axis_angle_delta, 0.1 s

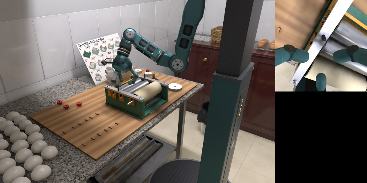R 359 160 164, 0 -6 -100, -4 -100 6, 44, tips 0 -30 136, 26 15 136, -26 15 136. Base. Camera -318 969 644, 53 -72 -44, -81 -58 -1

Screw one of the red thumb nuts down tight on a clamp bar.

position: 0.0 0.0 1.3; rotation: -0.42 0.91 0.05 0.2; thumb: 0.0 -0.1 -0.1; index: 0.0 0.0 0.0; middle: 0.0 0.0 0.0
base: 0.0 0.0 0.0
